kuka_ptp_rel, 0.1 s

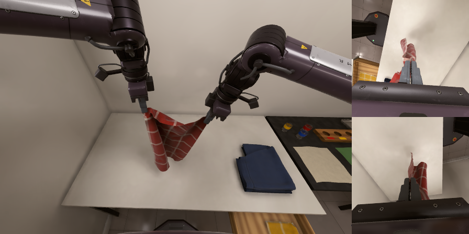R joints 108 46 -88 109 -83 18 78, 473 -123 1282, 9 26 -96, -98 20 -4, 2. L joints 147 20 -130 101 -65 49 85, 473 113 1343, 0 0 -100, 98 22 0, 2. Torso joints 934. Base. Head 0 46. Camera 138 -1 1646, 69 0 -72, 0 -100 0

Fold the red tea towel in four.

R: PTP_REL {A1 4.52, A2 -2.45, A3 -4.07, A4 -0.88, A5 -0.05, A6 2.83, A7 -1.65}
R: GRIP(3.4)
L: PTP_REL {A1 -0.23, A2 0.91, A3 0.59, A4 0.78, A5 -0.76, A6 -0.67, A7 -2.11}
L: GRIP(3.7)
